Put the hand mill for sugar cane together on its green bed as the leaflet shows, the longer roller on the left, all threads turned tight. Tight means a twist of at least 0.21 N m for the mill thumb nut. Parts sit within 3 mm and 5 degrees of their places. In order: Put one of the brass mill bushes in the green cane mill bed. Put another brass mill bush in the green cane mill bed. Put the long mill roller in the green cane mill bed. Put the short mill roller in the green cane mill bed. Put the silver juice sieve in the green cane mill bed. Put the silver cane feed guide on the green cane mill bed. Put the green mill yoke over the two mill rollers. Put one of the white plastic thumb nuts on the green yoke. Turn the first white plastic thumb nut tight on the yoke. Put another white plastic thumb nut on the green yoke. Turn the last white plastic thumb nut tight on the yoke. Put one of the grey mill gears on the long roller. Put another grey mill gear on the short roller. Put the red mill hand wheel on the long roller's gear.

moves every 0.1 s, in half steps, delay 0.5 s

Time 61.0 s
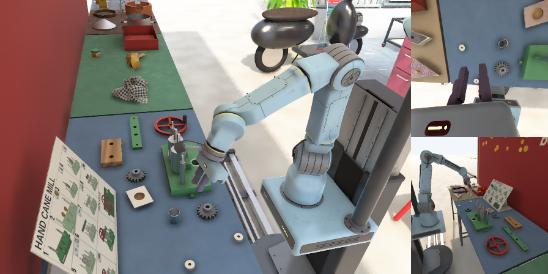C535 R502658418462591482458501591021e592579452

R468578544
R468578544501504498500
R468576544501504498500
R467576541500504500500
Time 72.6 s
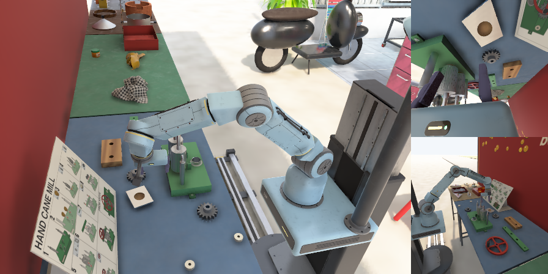C535 R456688455492595531403500474072e536611443

R496512495
hold
hold
hold
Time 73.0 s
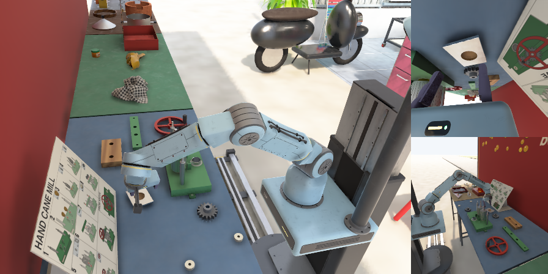C535 R449704447480591536413501450072e532620437

R502508501
R502518501501502503500
R503522499
R503522499500502500500
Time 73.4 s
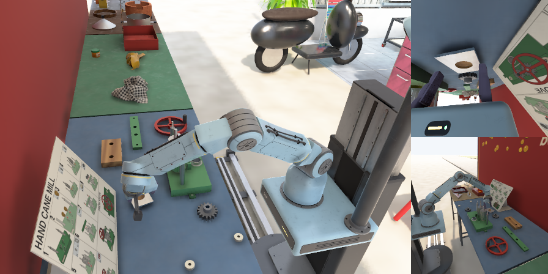C535 R448705447479591536414500449072e531621436

R500520500
R499518502
R500512500
R500508500
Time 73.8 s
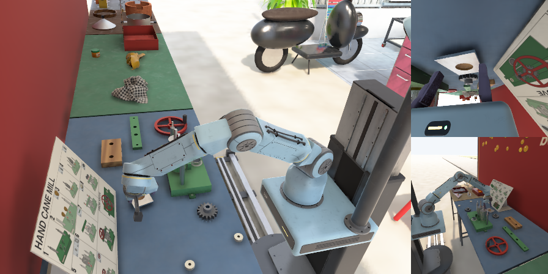C535 R448708447478591536414499450072e531623435

R500506500
hold
R500500500
R500500500500500500486
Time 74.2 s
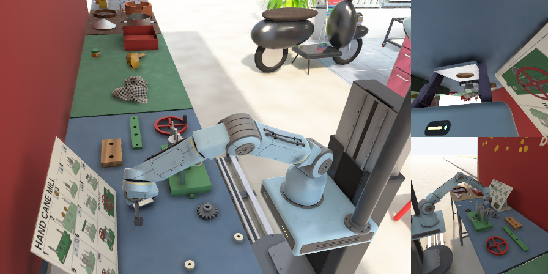C535 R449712447479591536413500450072e530625435

hold
hold
hold
hold
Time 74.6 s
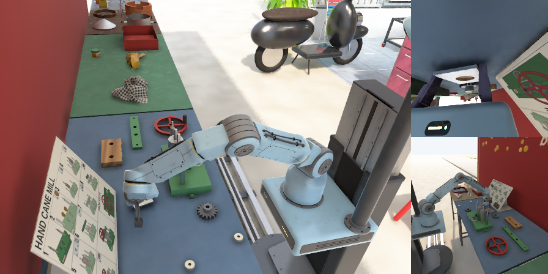C535 R449713447479591536413500450072e530625435

hold
hold
hold
R500492500
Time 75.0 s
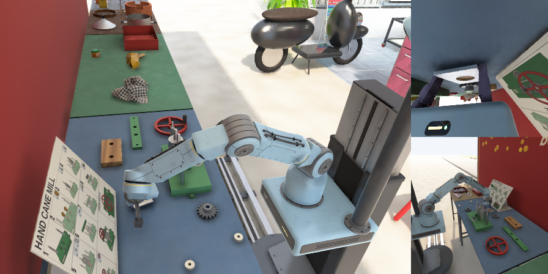C535 R449713447479591537413500450069e530625435

R502480501
R504464505498504499500
R508448510495508497500
R516430520487516494500
R524418527482524491500
R531414534476530490500
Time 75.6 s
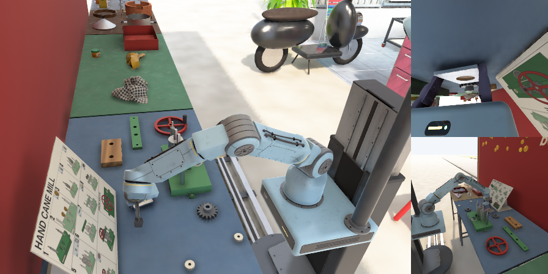C535 R449711447479591536413499450069e530624435

R534412536471534489500
R534410540470536491500
R534408540469538493500
R536408541467538496500
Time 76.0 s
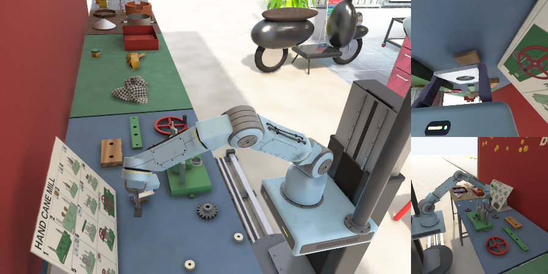C535 R452697451486594531408499460069e533615441

R534412540466538498500
R535412543464542501500
R535412546463544503500
R537420549461546506500
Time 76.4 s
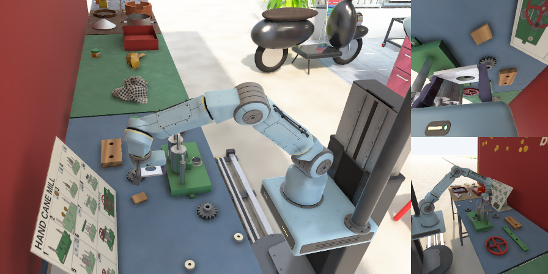C535 R458680457497599515402499483069e539603454

R538432557459550512500
R542446564455556519500
R545458568454560525500
R543478571457560532500
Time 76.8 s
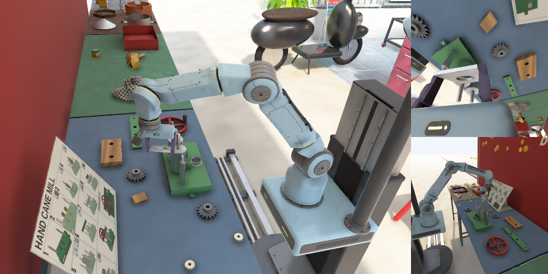C535 R465661466498599490401499513069e548593466

R543492571459560536500
R535508564468552532500
R530520554477544528500
R526526549483538527500
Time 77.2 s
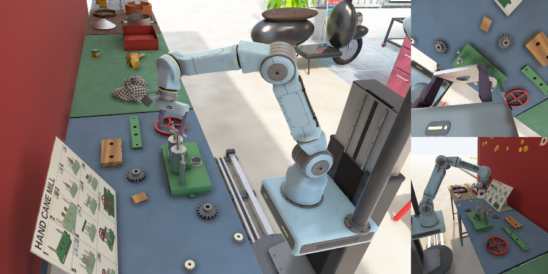C535 R474647479477590464414499551069e565582477

R525534546486536526500
R523542543490532524500
R520548536491530522500
R518554532493524519500
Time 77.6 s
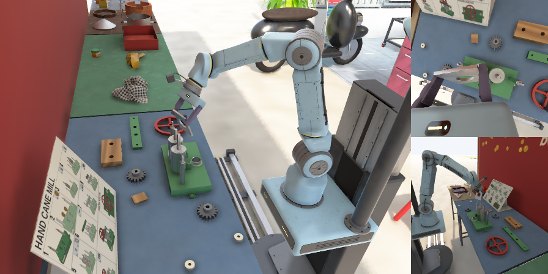C535 R482647494438567460445499584069e581577482

R512564526495518516500
R507570516498512511500
R501570506
R500560500
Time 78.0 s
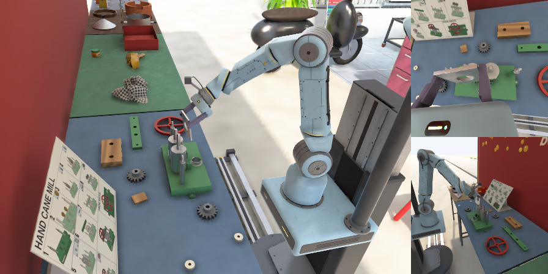C535 R488656503418550473468499595069e582577484

R500552500
R501538498
R500524500
R500512500
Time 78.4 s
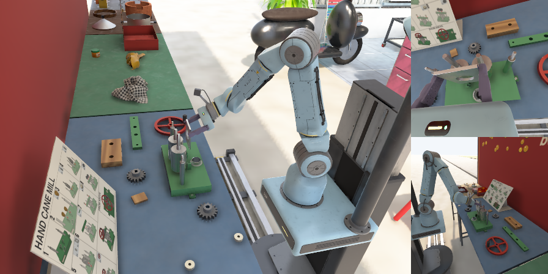C535 R489668507412543480477499597069e569581486

R500504500
hold
hold
R498500499498500499500
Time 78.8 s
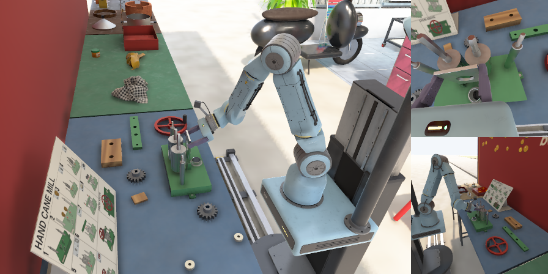C535 R489678507412543480477499597069e560585487

R499502497
R499504497496500500500
R499504497
R498504499
R500504500
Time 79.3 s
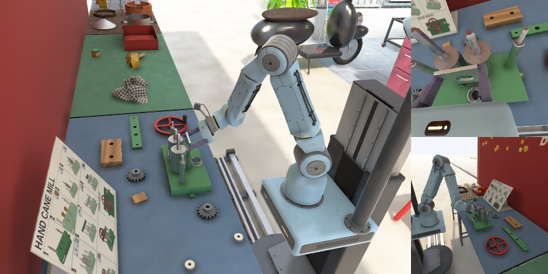C535 R489679507412543480477499597069e559585487

R500506500
R500510500
R501512498
R499516497
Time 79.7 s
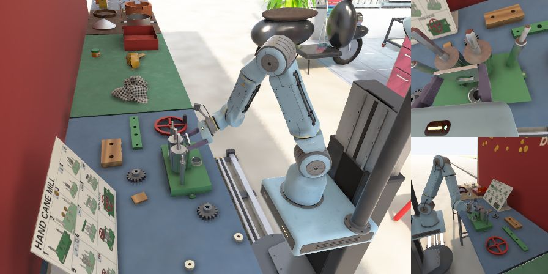C535 R489680507412543479477502597069e558586487

hold
hold
hold
R499508494
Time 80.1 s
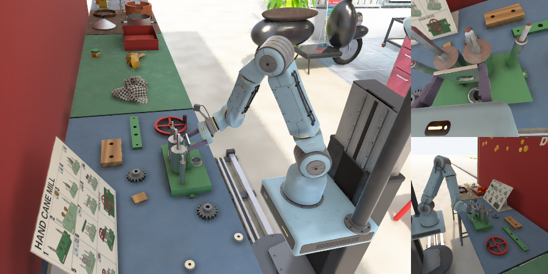C535 R489681507412543478477503597069e557587488

R499500494
R499488497
R500480500
R500484500
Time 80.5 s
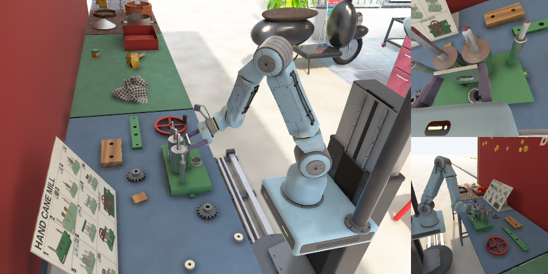C535 R489681507412542478478505597069e556587488

R500498500
R500506500
R500506500
R500504500
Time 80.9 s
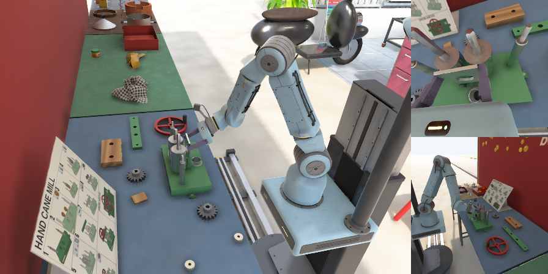C535 R489679507412543479477502597069e560585487

hold
hold
hold
hold
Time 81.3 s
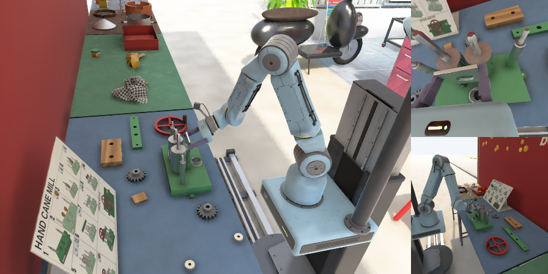C535 R489679507412543479477502597069e559585487

R500502500
R500506500
R500508500500498500500
R500510500
R500510500
R498514499
R499516497
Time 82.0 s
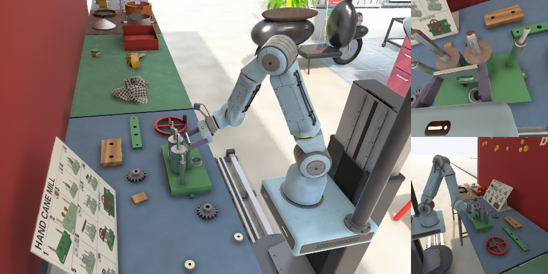C535 R489680507412543479477502597069e558586487

R499516497
hold
hold
R498508496
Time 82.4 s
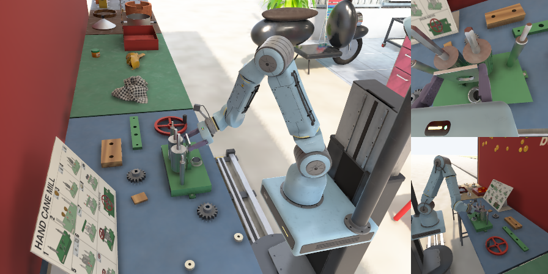C535 R489681507412542477476504597069e556587488

R498500496
R498490496
R499482497
R500484500
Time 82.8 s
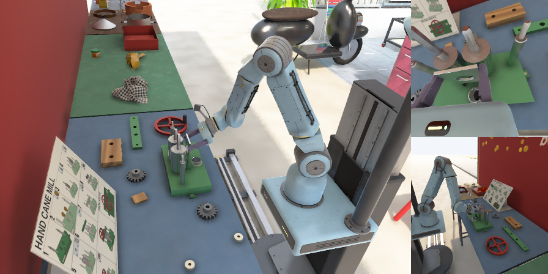C535 R489681507412542477477505597069e556587489

R500496500
R500506500
R500506500
R500504500
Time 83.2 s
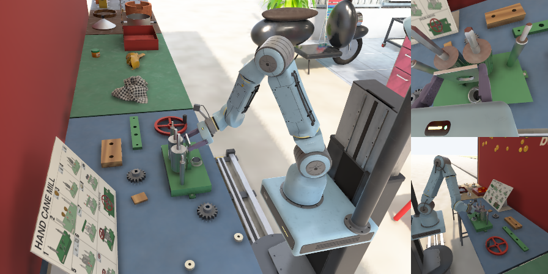C535 R489680507413543478476502597069e559585487

hold
hold
hold
hold
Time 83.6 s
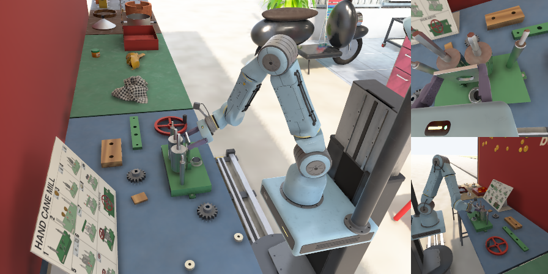C535 R489679507413543478476501597069e559586487

R500502500
R500504500
R497506501
R500508500
R500512500
R500514500
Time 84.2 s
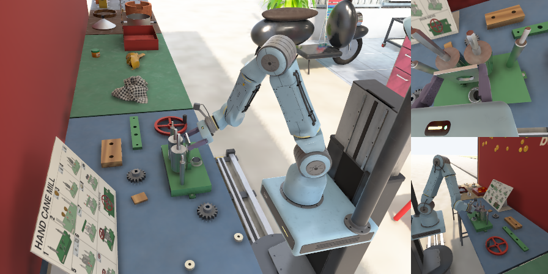C535 R489680507413543478476502597069e558586487

R500518500
hold
R498518499
hold
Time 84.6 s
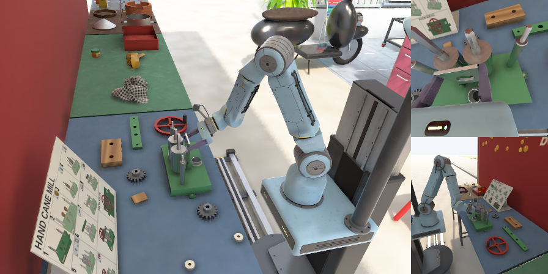C535 R489681507412542478476502597069e557587488

hold
R498510499
R498504499503500495500
R498492499
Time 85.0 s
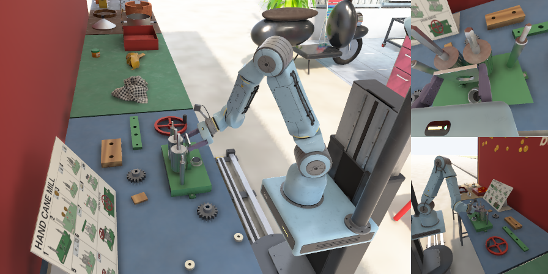C535 R489681507412541477476503597069e556587488

R500482500
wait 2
R500506500
R500506500
R500504500
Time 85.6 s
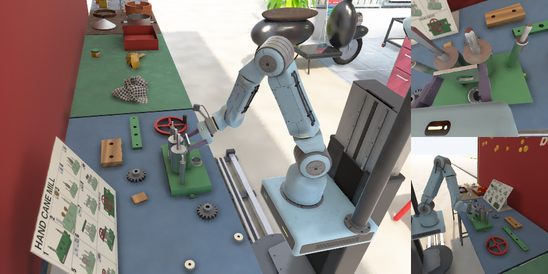C535 R489680507413544478476502597069e559585487

R500502500
hold
hold
hold
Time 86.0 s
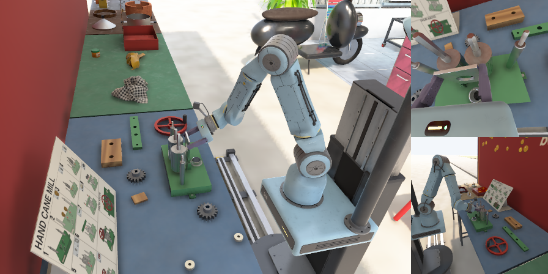C535 R489679507413544478476502597069e559585487

R503502499
R503504499
R502504501
R500504500
R500506500
R500508500
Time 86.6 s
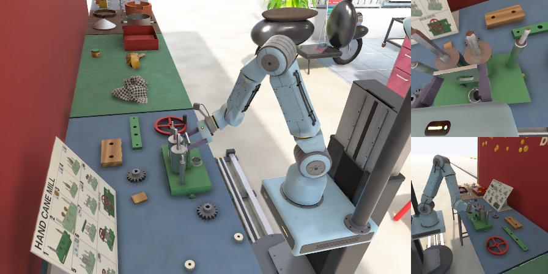C535 R489680507413544478476502597069e559586487

R500510500
R501514498
R501516498
R499516497
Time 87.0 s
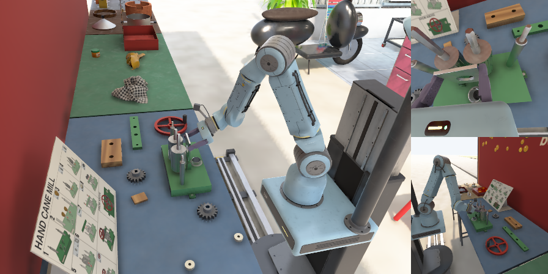C535 R489680507413544478476502597069e558586487

hold
hold
R500508496
R500500496
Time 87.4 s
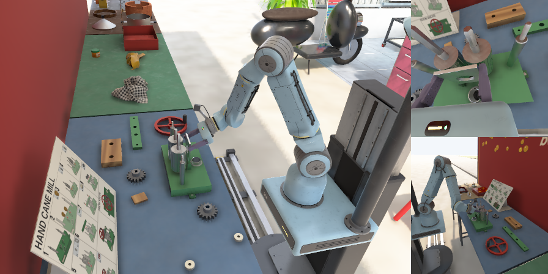C535 R489681507412542477476504597069e556587488

R499490497
R501482498
R500484500
R500496500
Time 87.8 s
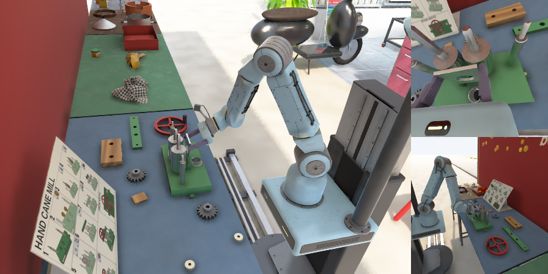C535 R489681507412542477477505597069e556587488

R500506500
R500506500
R500504500
hold
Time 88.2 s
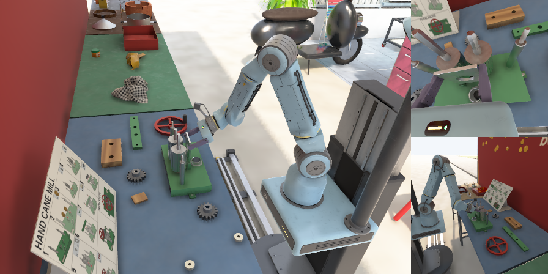C535 R489678507413544478476502597069e560585487

hold
hold
hold
R498498499502500501500
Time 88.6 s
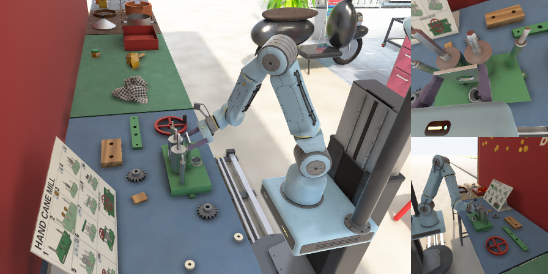C535 R489679507413544478476502597069e559585487

R498498499504500500500
R498498499506500501500
hold
R500502500502500501500
R500504500
R500504500
hold
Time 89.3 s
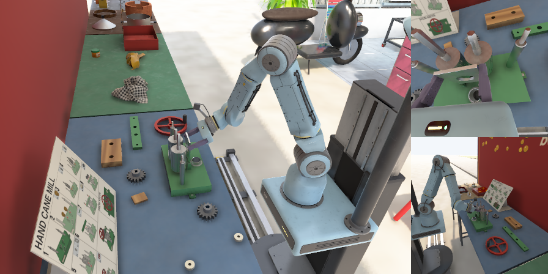C535 R489679506412544479476499597069e559585486

hold
R500500500
R500502500
hold
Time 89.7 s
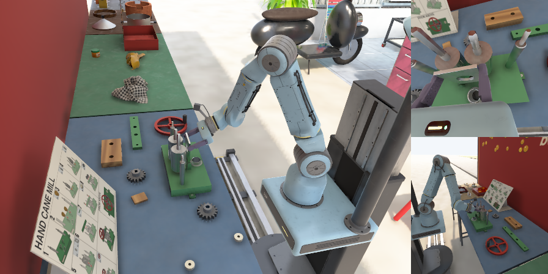C535 R489680506412543479476498597069e559586486

R502504501
R503504499
R501504498
R500504500
R500504500
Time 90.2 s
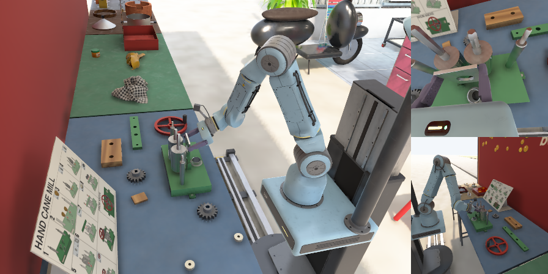C535 R489680506412543479476498597069e558586486

hold
hold
hold
R498504499501500498500
